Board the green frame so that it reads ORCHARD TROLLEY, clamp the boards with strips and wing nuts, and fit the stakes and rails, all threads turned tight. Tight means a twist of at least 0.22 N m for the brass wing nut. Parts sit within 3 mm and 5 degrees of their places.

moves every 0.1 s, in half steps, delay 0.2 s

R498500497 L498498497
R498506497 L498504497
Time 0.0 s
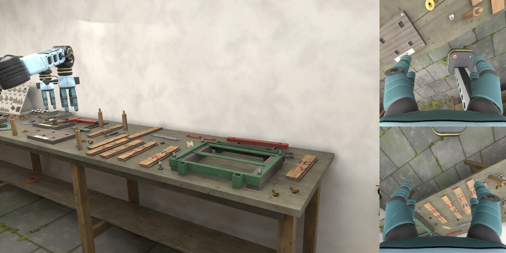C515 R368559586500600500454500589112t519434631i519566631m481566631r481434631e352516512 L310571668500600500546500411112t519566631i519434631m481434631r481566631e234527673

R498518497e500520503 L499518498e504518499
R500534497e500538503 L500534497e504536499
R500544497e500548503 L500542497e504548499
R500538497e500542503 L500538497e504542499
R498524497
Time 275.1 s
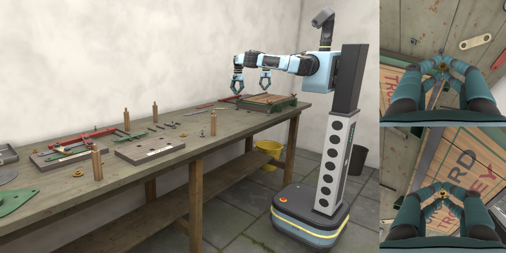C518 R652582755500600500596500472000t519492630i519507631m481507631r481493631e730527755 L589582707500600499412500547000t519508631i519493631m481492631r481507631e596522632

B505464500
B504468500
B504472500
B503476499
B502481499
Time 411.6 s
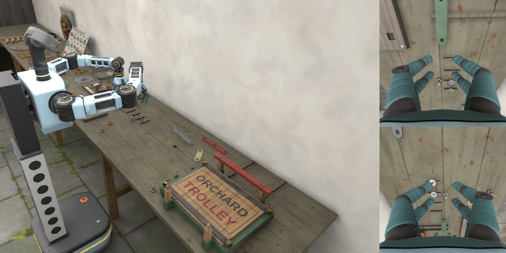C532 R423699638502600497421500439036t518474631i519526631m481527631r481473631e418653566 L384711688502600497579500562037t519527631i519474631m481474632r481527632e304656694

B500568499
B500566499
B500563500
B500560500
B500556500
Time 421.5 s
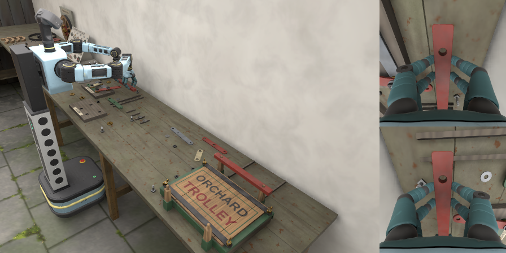C532 R391722748502600497421500439024t518481630i519520631m481521630r481481630e385662673 L362724784503600498579500561023t518519631i519480631m481480631r481520631e284661789

R488372486 L488370486
R471388462 L471384462
R452414435500500503500 L452410435502500501500
R436452410502500504500 L436444410e467472513
R427482395502500504500 L427474395502500504500
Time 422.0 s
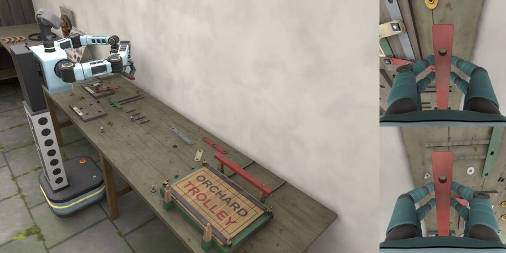C532 R387696744502600498421501439024t518480630i519520631m481521630r481481630e387652668 L358698779503600498579499561023t518519631i519480631m481480631r481520631e281651790

R427500392502500504500 L426494394
R431508400 L431502400502498504500
R440510415 L440504415
R450508431499500504500 L450502431
R464506449 L463502450
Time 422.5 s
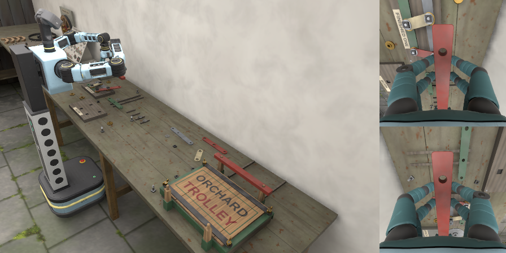C532 R374694725501600500421501439024t518480630i519520631m481521630r481481630e393653651 L345695761502600500579499562023t518519631i519480631m481480631r481520631e275649793

R476504466 L475502468499500502500
R486502482 L486502482
hold
hold
R497500498500500500500
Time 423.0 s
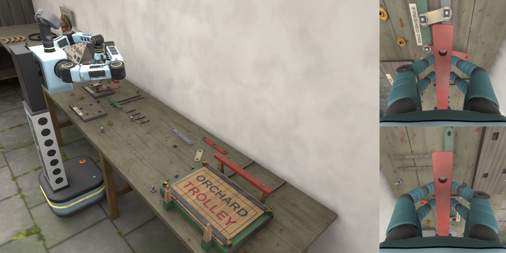C532 R368695717500600500421500439024t518480630i519520631m481521630r481481630e394654646 L339695752501600501579499562023t518519631i519480631m481480631r481520631e275649793

hold
hold
hold
B497498500
B489493499
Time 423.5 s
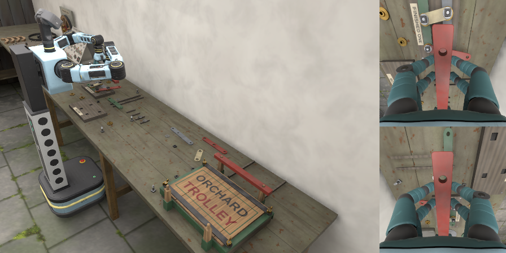C532 R368695716500600500421500439024t518480630i519520631m481521630r481481630e394654646 L339695752500600500579500562023t518519631i519480631m481480631r481520631e275649793

B476485499
B464478498
B456472498
B451469497
R501500498 B449467498
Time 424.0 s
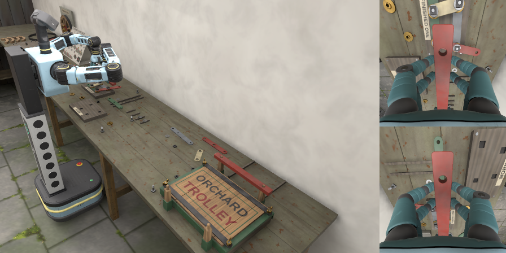C532 R361695697500600500420500439024t518480630i519520631m481521630r481481630e389654630 L333695733501600500579499561023t518519631i519480631m481480631r481520631e270649777

B451469498
L500500503 B456472498
B464478498
B475484499
B488492499
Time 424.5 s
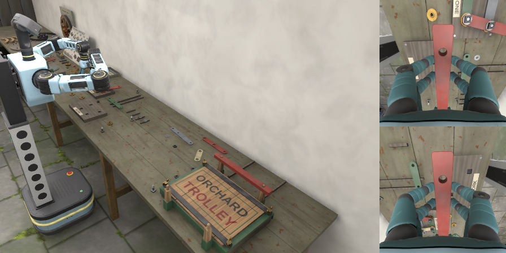C532 R353695670500600500420500440024t518480630i519520631m481521630r481481630e379654602 L325695706500600501580499561023t518519631i519480631m481480631r481520631e262649750

B497497499
B501497500
B500493500
B499488500
B499483500
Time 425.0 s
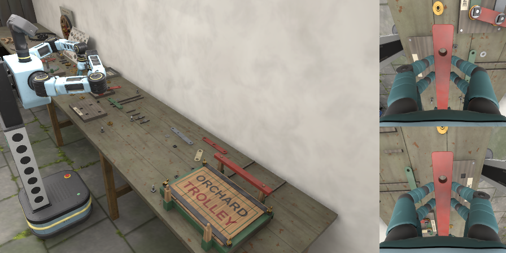C532 R354696668500600500420500440024t518480630i519520631m481521630r481481630e379654597 L326696704500600500580500560023t518519631i519480631m481480631r481520631e262649745

B499479500
B498476500
B498473500
B498469499
Lt501483493r500476489 B498466499
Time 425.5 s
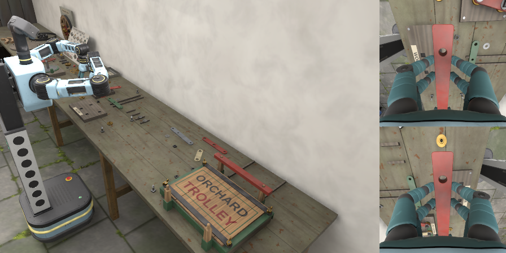C532 R360695659500600500420500440024t518480630i519520631m481521630r481481630e386654588 L332695695500600500580500560023t518519631i519480631m481480631r481520631e268649736

B497462499
B497459500
B497456500
Ri500475489m500475490r500524489 B498453500
B497449499
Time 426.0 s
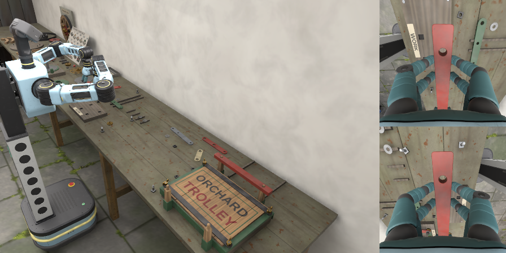C532 R371695641500600500420500440024t518480630i519520631m481521630r481481630e397654570 L344695677500600500580500560023t519519631i519480631m481480631r481520631e280649719

B497446499
B496444499
B496442499
B496439499
B496437499
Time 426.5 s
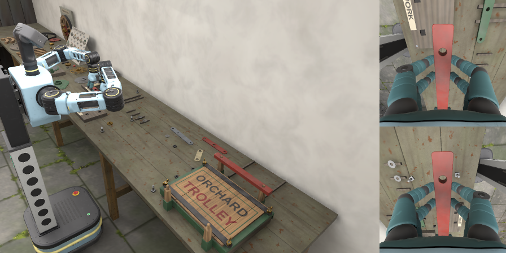C532 R388695617500600500420500440024t518481630i519521631m481521631r481481630e413654546 L360695653500600500580500560023t519519631i519480631m481480631r481520631e297649695

B496435500
B496433499
B496431499
B496430499
B495429499
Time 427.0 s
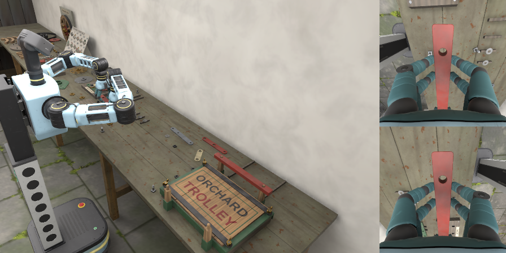C532 R408695588500600500419500441024t518481630i519521631m481521631r481481630e433654517 L381695624500600500580500560023t519519631i519480631m481480631r481520631e317649666

B495428499
B495426499
B496426499
Lt500483494i500528487 B496425499
B495425499
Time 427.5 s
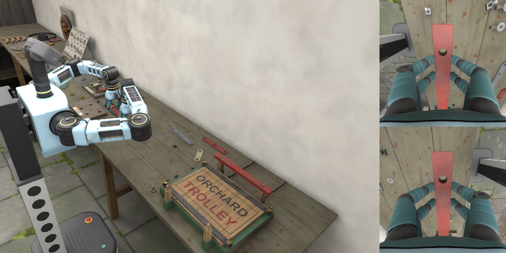C532 R430695555500600500419500441024t518481630i519521631m481521631r481481630e455654484 L403695591500600500580500559023t519519631i519480631m481480631r481520631e340649634

B495425499
B495426499
B496426499
B495426500
B495427499
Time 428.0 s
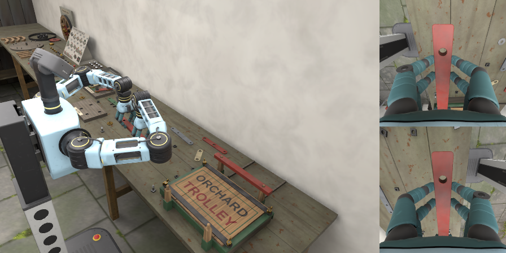C532 R453695522500600500419500441024t518481630i519521631m481521631r481481630e477654451 L425695558500600500581499559023t518519631i519480631m481480631r481520631e362649601

B495428499
B496429499
B496431499
B496432499
B496434499
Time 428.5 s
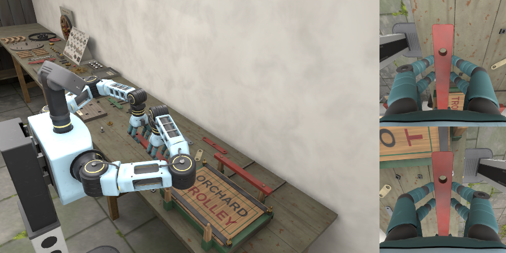C532 R476695486500600500419500442024t518481630i519521631m481521631r481481630e498654418 L449695523500600500581500559023t518519631i519480631m481480631r481520631e384649569

B496436500
B496438499
B496440499
B496442499
B497445500
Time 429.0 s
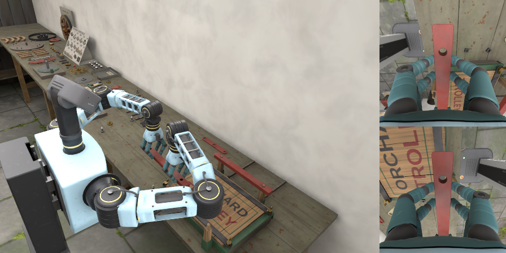C532 R493695461500600500419500442024t518481630i519521631m481521631r481481630e517654390 L466695497500600500581500559023t518519631i519480631m481480631r481520631e403649541

B497448500
B497451499
B497454499
B497457499
B497460500
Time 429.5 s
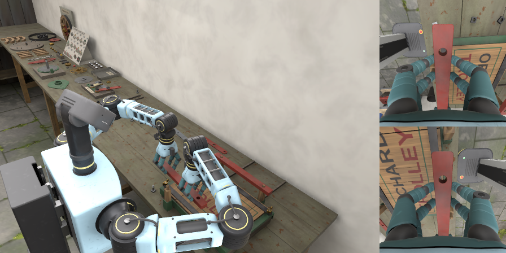C532 R508695438500600500419500442024t518481630i519521631m481521631r481481630e532654367 L481695474500600500581500558023t518519631i519480631m481480631r481520631e419649518

B498464500
B498468500
B498471499
B499474500
B499478500
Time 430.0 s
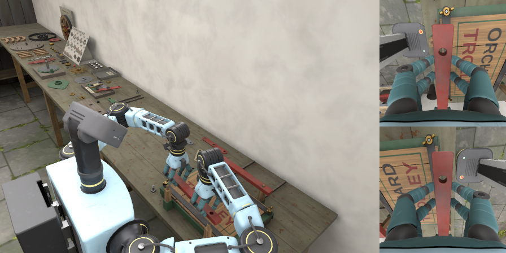C532 R519695422500600500419500442024t518481630i519521631m481521631r481481630e542654351 L492695459500600500581500558023t518519631i519480631m481480631r481520631e429649502

B499482500
B499486499
B499490500
B499494500
hold
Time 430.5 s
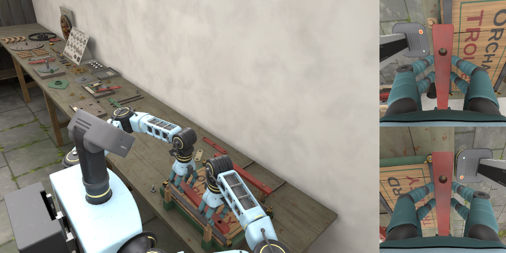C532 R524695414500600500418500442024t518481630i519521631m481521631r481481630e547654343 L497695451500600500581500558023t518519631i519480631m481480631r481520631e434649494

hold
hold
R497498508 L497498508t500484495i501528487m501527488r501476489
R495498516 L493498515
R491498534500498500500 L490498533500498500500
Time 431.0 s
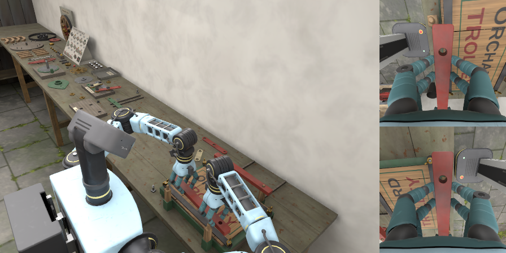C532 R524695414500600500418500442024t518481630i519521631m481521631r481481630e548654343 L497695451500600500581500558023t518520631i519480631m481480631r481520631e434649494

R489500550 L486500547
R486500557 L484500556500496500500
R487500556500498500500 L484498553
R490498543 L486498540
R493498525 L490498525
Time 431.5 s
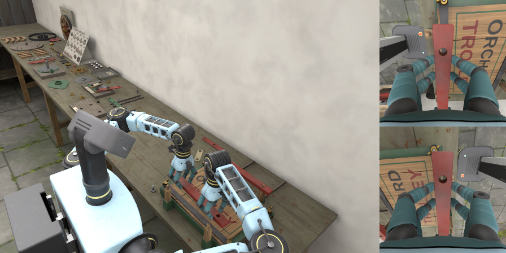C532 R522695424500600499419499441024t518480630i519520631m481521631r481481630e546654353 L495695460500600500580500560023t518520631i519480631m481480631r481520631e428650496

R496498512 L496498512
hold
hold
hold
hold
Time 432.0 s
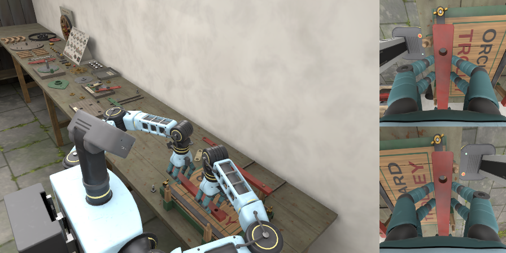C532 R521695428500600500419500441024t518481630i519521631m481521631r481481630e545653356 L494695464500600500580500560023t518520631i519480631m481480631r481520631e425650497

hold
hold
R501500496 L500498497
Rt500515495
L500498497
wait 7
R491500493501498498500 L489500491500498500500
R483504486501496498500 L478504483500496500500
R470512477500494500500 L464510472500494500500
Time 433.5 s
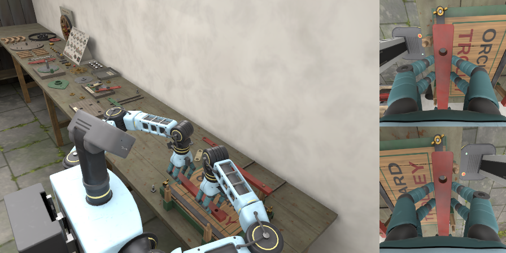C532 R521695427500600500420500441024t518480630i519520631m481521631r481481630e545653356 L494695464500600500580500560023t518520631i519480631m481480631r481520631e426650497

R464518472500492500500 L454516464500492500500
R467522474 L459520468i501527487m501526488r501475488
R476524482 L471524475
R487524487 L485524486500498500500
R495524494 L493524492
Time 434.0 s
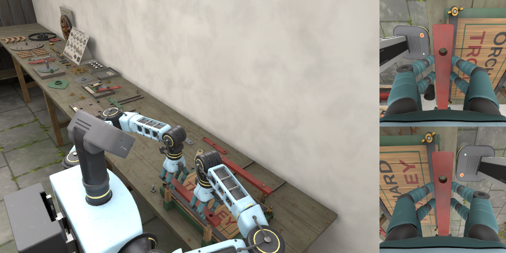C532 R515700423500600500422500437024t518480630i519520631m481521631r481481630e546655354 L486699458500600501577499563023t518520631i519480631m481480631r481520631e422652498

R497520498 L497518498
R498514499 L498512499
R498508499 L498508499
R498508499 L498508499
R500512497 L500512497
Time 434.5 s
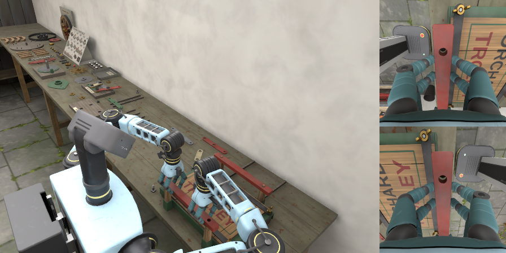C532 R515703423500600500422500437024t518480630i519520631m481521631r481481630e546657353 L485703457500600501577499564023t518520631i519480631m481480631r481520631e421653498

R500518497 L500518497
R498522496 L500520497
R497522498 L498520499
R497520498 L498520499
R498518499t500512496i500481493m500481493r500519492 L498518499t500487496i501521491m501520492r501481492
